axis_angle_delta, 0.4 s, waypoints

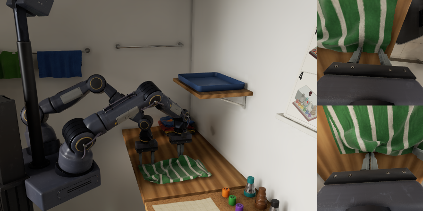R 616 -271 43, 1 0 -100, -84 55 0, 3. L 464 -167 15, 0 0 -100, -86 51 0, 52. Base. Camera -508 -1202 729, 69 67 -27, 69 -72 -1

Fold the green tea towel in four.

right position: 0.0 0.0 0.0; gripper: 0.1
left position: -0.6 0.4 -0.1; rotation: 0.65 0.69 -0.33 0.2
base: 0.0 0.0 0.0
